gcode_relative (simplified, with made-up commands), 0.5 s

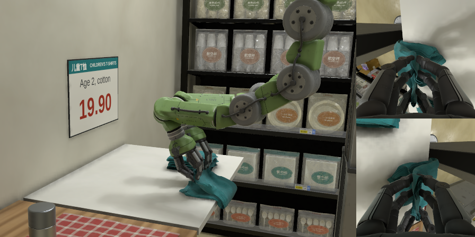R 425 -53 76, -42 12 -90, -91 0 42, 0, tips 18 -8 148, 18 8 148, -18 9 148, -18 -8 147. L 424 58 75, -43 -12 -90, 90 0 -43, 0, tips 19 7 148, 18 -9 148, -18 -8 149, -18 9 148. Base. Camera 55 1399 544, 30 -93 -19, -95 -32 3

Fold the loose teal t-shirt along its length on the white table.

T1 G91 G1 X11.8 Y-0.2 Z-23.1 A-0.1 B3.1 C0.1 S0.0
T2 G91 G1 X11.6 Y0.1 Z-22.6 A0.0 B3.3 C-0.1 S0.0
